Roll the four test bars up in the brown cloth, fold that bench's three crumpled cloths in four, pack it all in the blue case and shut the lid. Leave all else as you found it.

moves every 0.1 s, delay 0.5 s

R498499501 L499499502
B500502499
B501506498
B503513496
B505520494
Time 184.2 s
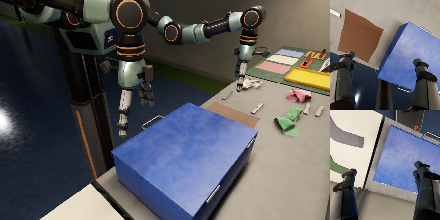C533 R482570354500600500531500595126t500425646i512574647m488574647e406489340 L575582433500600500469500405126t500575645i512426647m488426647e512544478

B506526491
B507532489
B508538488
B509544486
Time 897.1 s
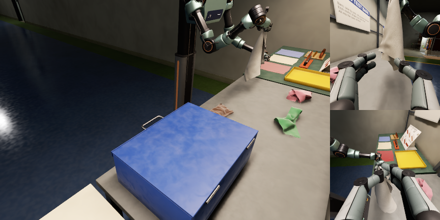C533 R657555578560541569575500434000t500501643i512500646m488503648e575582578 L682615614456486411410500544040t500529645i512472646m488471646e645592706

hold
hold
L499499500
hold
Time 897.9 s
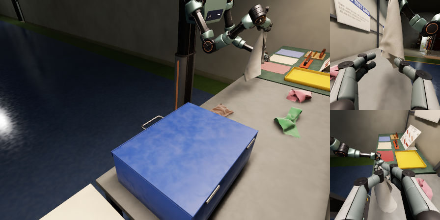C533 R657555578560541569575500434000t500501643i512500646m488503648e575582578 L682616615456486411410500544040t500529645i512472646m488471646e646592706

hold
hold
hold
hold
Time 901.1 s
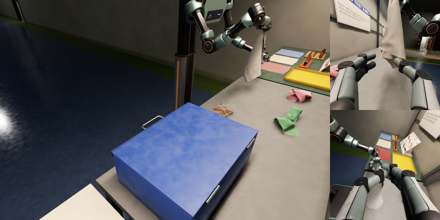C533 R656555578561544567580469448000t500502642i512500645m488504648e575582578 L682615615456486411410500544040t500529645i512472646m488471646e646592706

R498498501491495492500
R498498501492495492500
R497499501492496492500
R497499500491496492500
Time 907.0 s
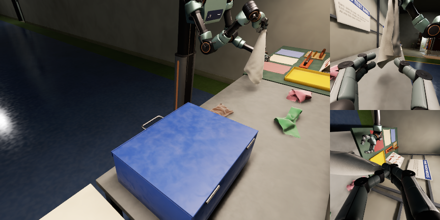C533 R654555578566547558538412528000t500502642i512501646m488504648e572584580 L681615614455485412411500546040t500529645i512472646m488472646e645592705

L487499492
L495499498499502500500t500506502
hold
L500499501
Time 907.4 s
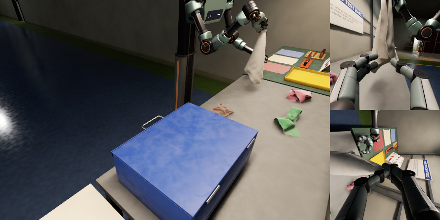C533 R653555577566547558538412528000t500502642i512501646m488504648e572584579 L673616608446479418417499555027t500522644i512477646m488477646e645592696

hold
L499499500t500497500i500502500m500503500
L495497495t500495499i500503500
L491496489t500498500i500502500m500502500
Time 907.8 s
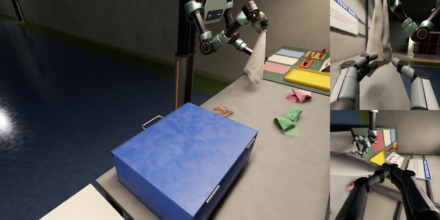C533 R653555577566547558538412528000t500502642i512501646m488504648e572584579 L669616606442477422419500559031t500525645i512477646m488476646e645592692

L489495486t500495498i500504499m500504499
L488495485t500500501i500501500m500501500
L488494485
L489495486t500502501i500499501m500499501
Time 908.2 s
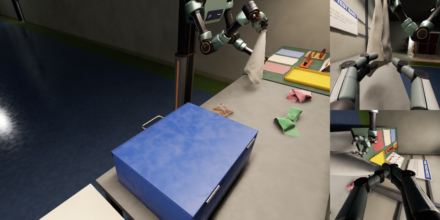C533 R653555577566547558538412528000t500502642i512501646m488504648e572584579 L669616605442477422419500559028t500523645i512478646m488478646e645592692

L492496491
hold
hold
hold
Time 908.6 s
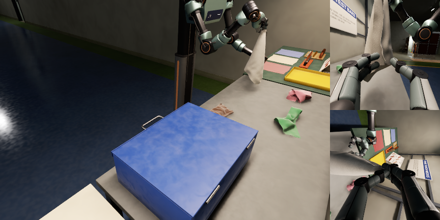C533 R653555577566547558538412528000t500502642i512501646m488504648e572584579 L665614598442477422419500559024t500521645i512480646m488480646e641593689

hold
hold
L500499502
hold
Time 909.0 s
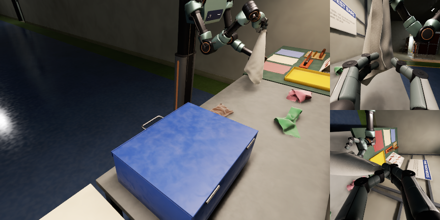C533 R653555577566547558538412528000t500502642i512501646m488504648e572584579 L663613596442477422419500559026t500522645i512479647m488479647e640593687

hold
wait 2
Lt500497500i500504500m500504500
Lt500495500i500506500m500506500
Lt500495500
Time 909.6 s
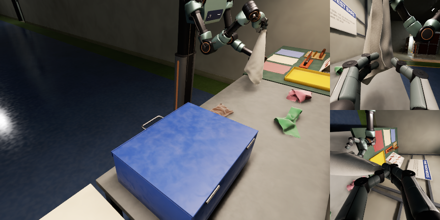C533 R653555577566547558538412528000t500502642i512501646m488504648e572584579 L663613596442477421419500559026t500522645i512479647m488479647e640593688

Lt500495500i500506500m500506500
Lt500495500i500506500m500506500
Lt500495500i500506500m500506500
Lt500495500i500506500m500506500
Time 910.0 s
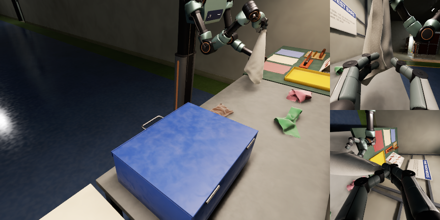C533 R653555577566547558538412528000t500502642i512501646m488504648e572584579 L663613596442477421419500559021t500520645i512482647m488482647e640593688

Lt500495500i500506500m500506500
Lt500495500i500506500m500506500
Lt500495500i500506499m500506499
Lt500495500i500506499m500506499
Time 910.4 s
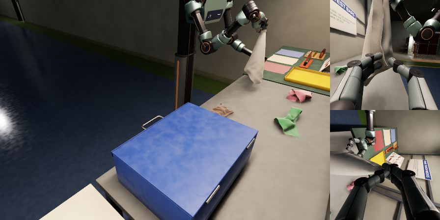C533 R653555577566547558538412528000t500502642i512501646m488504648e572584579 L663613596442477421419500559008t500514645i512488647m488488647e640593688

Lt500495500i500505500m500505500
Lt500494500
Lt500494497i500505498m500506498
Lt500481490i500515492m500516492
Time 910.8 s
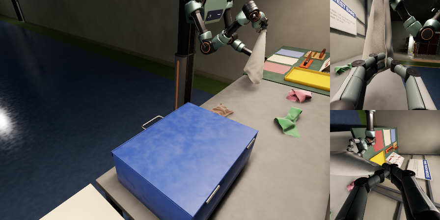C533 R653555577566547558538412528000t500502642i512501646m488504648e572584579 L663613596442477422419500559000t500508646i512495647m488495647e640593688

Lt500470481i500524486m500525486
Lt500468478i500526484m500527484
hold
hold
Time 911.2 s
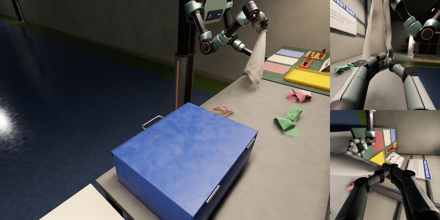C533 R653555577566547558538412528000t500502642i512501646m488504648e572584579 L663613596442477422419500559000t500507647i512496648m488496648e640593688

Lt500473481
hold
hold
hold
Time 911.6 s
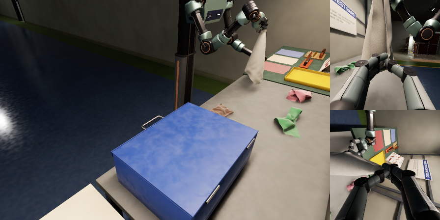C533 R653555578566547558538412528000t500502642i512501646m488504648e572584579 L663613597442477422419500559000t500501644i512499646m488498647e640593688

hold
hold
hold
R497500499504503504500 L503495505503500497500
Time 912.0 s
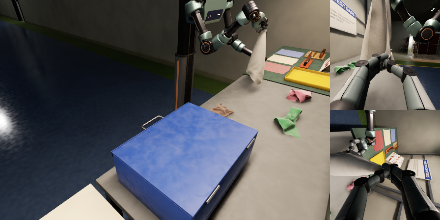C533 R653555577566547558538412528000t500502642i512501646m488504648e572584579 L663613596442477422419500559000t500501644i512500646m488498647e640593688

R494501497508505508500 L507491510505500495500
R493501497510507510500 L509489513506501495500
R493501497510507510500 L509490514506501495500
R494502496510507510500 L510490513507501495500
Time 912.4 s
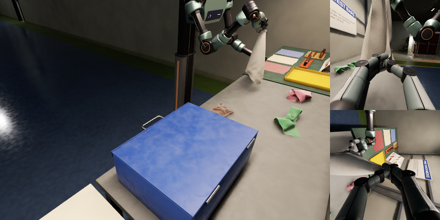C533 R653555577566547558538412528000t500502642i512501646m488504648e572584579 L663613596442477422419500559000t500501644i512500646m488498647e640593688

R494502496510506510500 L509489512507501495500
R493503496510507510500 L509488512506501495500t500474482
R493504496509507510500 L509487512506501495500
R493506497510507510500 L509485513506501494500
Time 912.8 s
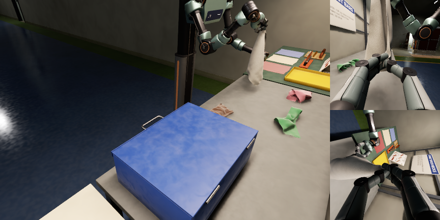C533 R651555576566548558551415513000t500502642i512501646m488504648e570584577 L667610601440488421420501560000t500501644i512500646m488498647e641594694

R493507497510506510500 L509484513506501494500
R493507497510506510500 L509484512506501495500
R493507496509507510500 L509484511506501495500
R493508497510507510500 L509484511507501495500
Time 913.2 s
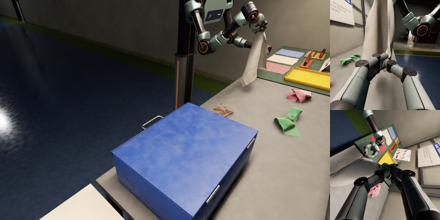C533 R649557574564549559563423496000t500502642i512501646m488504648e567584575 L671606606439500421421500561000t500501644i512500646m488498647e644593700

R494508498510506510500 L508483510507501495500
R494509499510507511500t500522484 L508482510506501494500
R495509499509507511500 L507481509506501494500
R496510500510507510500 L506481509506500495500
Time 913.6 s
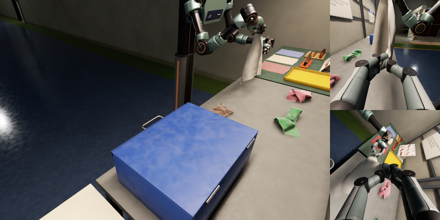C533 R647560572562550560573434479000t500502642i512501646m488504648e563584573 L675600611438512422422501562000t500500644i512500646m488499647e648591705

R496510500510506510500 L506481508506500495500
R496510501510506510500 L506482507506501495500
R496509501510507510500 L506482507507501495500i500524485
R497509502509507510500 L504483506507501495500
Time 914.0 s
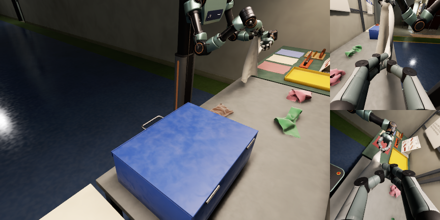C533 R645564572561551561579450463000t500503642i512500646m488504648e560585573 L679593615439524425423501563000t500500643i512499646m488499647e654588709

R499508502509507510500 L503483505506501494500
R499508503510507510500 L503483505506501495500
R499508503510506510500 L503483505506501495500
R499509504510506510500 L502483505507501495500
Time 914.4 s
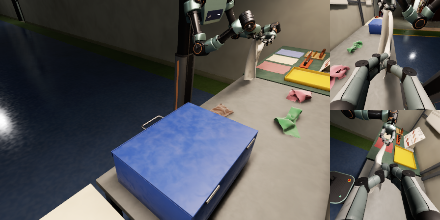C533 R643569572559551563581468450000t500503642i512500645m488504648e558586574 L682586618440535428423500564000t500500643i512499647m488499647e659585712

R499508503509506509500 L502483504506501495500
R498505502505504506500 L501489502504501496500
hold
L499499501
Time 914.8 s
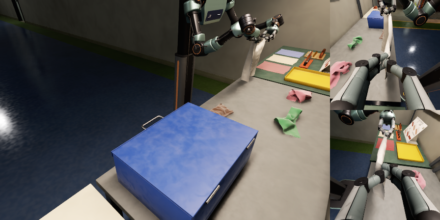C533 R643573573558550564578488439000t500503641i512500646m488504648e558588576 L684579620443546432424500565000t500500643i512499647m488499647e664582711

hold
hold
hold
R499499500
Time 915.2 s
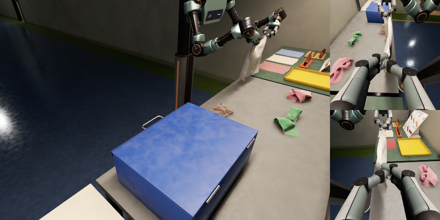C533 R643575574557550565575500434000t500503641i512500645m488504648e557588578 L684575620444553436425500566000t500500643i512499647m488499647e667580709

hold
hold
hold
hold
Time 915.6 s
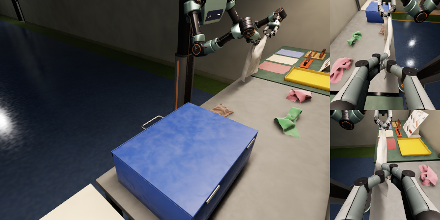C533 R643575574557550565576500434000t500503641i512500646m488504648e557588578 L684575621444553436425500566000t500500643i512499647m488499647e667580709

hold
hold
hold
hold
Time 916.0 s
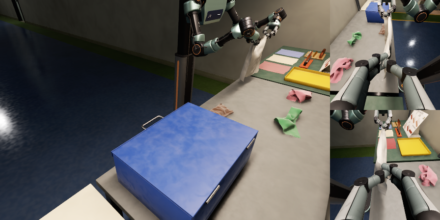C533 R644575574557550565576500434000t500503641i512500645m488504648e558588578 L684575621444553436425500566000t500500643i512499647m488499647e667580709

hold
hold
hold
hold
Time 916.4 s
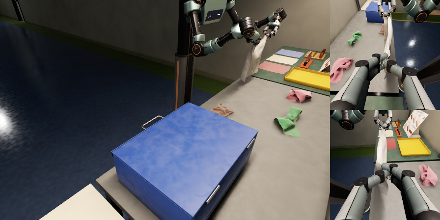C533 R644575574557550565576499434000t500503641i512500645m488504648e558588578 L684575621444553436425500566000t500500643i512499647m488499647e667580709

hold
hold
hold
hold
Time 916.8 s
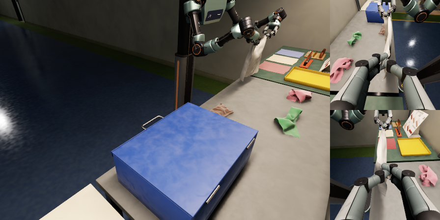C533 R644575574557550565576499434000t500503641i512500645m488504648e558588578 L684575621444553436425500566000t500500643i512499647m488499647e667580709

hold
hold
hold
hold
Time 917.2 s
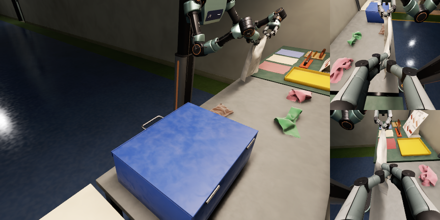C533 R644575574557550565576499434000t500503641i512500645m488504648e558588578 L684575621444553436425500566000t500500643i512499647m488499647e667580709

R484501512503501503500 L485501513502500503500
R470502524506501506500 L472503526504500507500
R462503531506500507500 L464503534505500508500
R463503532506500507500 L464503534505500508500
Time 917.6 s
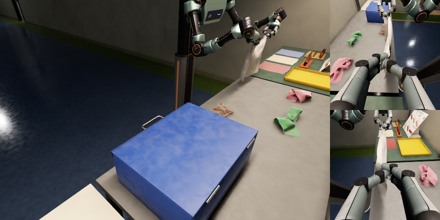C533 R643575574557550565576499434000t500503641i512500645m488504648e558588578 L684575621444553436425500566000t500500643i512499647m488499647e667580709

R465507529507500508500 L466507531506500509500
R469511526509499509500 L469511528507500510500
R471516523510499510500 L472515525508500512500
R473518522510500511500 L474518523509500512500
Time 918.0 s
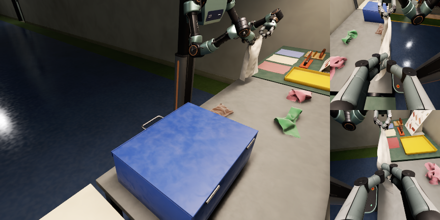C533 R634576581554550568575508434000t500503641i512500645m488504648e549591581 L675577629441552438425492565000t500500643i512499647m488499647e665578722

R474521521509500510500 L475521522509500510500
R478524518506499508500 L478524520508501507500
R485530513 L485529514
R492535507498499501500 L492535507501501499500
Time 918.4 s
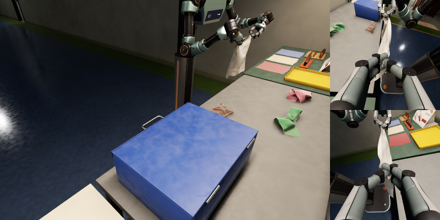C533 R621581593548549573573525436000t500503641i512500646m488504648e535594587 L662581641434549443427475564000t500500643i512499647m488499647e661571740

R496537502495499499500 L497537503500501495500
R497539501494499498500 L498539502499501494500
R497540501494499498500 L498540501498501493500
R498539501493499497500 L497539501498501493500
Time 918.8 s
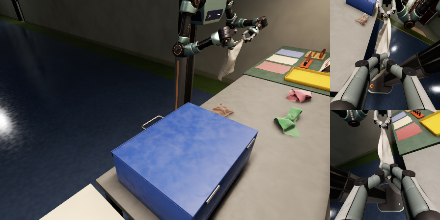C533 R612592601542547578569539439000t500503641i512501646m488504648e526594596 L653592648428547448431461561000t500500643i512499647m488499647e654571746

R500536499493499497500 L500536500498501493500
R504532496493499497500 L505531496498501492500
R511524489493499496500 L512524489497501492500
R518517483492499495500 L518517483497500491500
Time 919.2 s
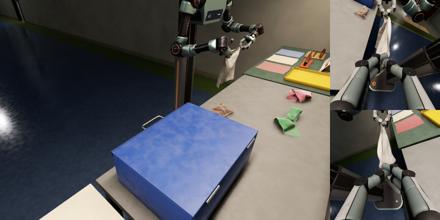C533 R611608602542551575571533438000t500503641i512501646m488504648e524595604 L652608649431551448429468562000t500500643i512499647m488499647e645579743

R522513479492500494500 L522513480496500491500
R523512479492500494500 L524512479495500491500
R522511479492500494500 L523511480495500491500
R522511480492500494500 L523510480496500491500
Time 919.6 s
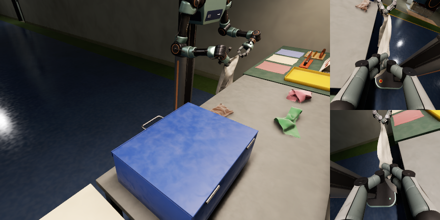C533 R613622600544556570573523436000t500503641i512501646m488504648e526596608 L655622647436556447427477564000t500500643i512499647m488499647e638585736

R523511479492500495500 L523510480497500492500
R522510479494500497500 L522510480498500493500
R523510479495500499500 L523510479499500495500
R522510480 L523510480501500497500
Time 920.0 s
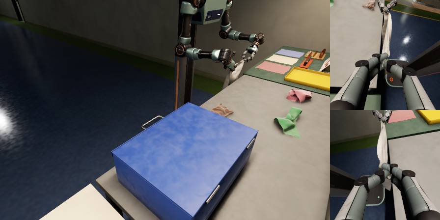C533 R623628591548559564575510435000t500503641i512501646m488504648e534597605 L665628638443559443425491566000t500500643i512499647m488499647e640590726

R522509480497500501500 L522509481502500498500
R521509480497500502500 L522509480502500497500
R521509481 L522509480
R522509480498501501500 L522509480502500497500
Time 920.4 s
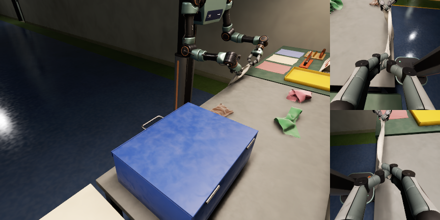C533 R633633582551562559575501434000t500503641i512500646m488504648e544596600 L675633629448562441425500566000t500500643i512499647m488499647e644592714

R521508481497501501500 L521508481501500497500
R519507482496500500500 L520507483501499496500
R518507483496500499500 L519507484500499496500
R517506484496500499500 L517506485499500495500
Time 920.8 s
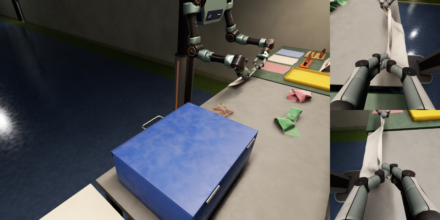C533 R643637574550565557576500434000t500503641i512501646m488504648e555594593 L684637621449565443425500566000t500500643i512499647m488499647e650591701

R517505485495500498500 L517505485499500495500
R517504485495500498500 L517504485499500495500
R515504486495500497500 L516503486498500494500
R514503486494501496500 L515503487497500493500
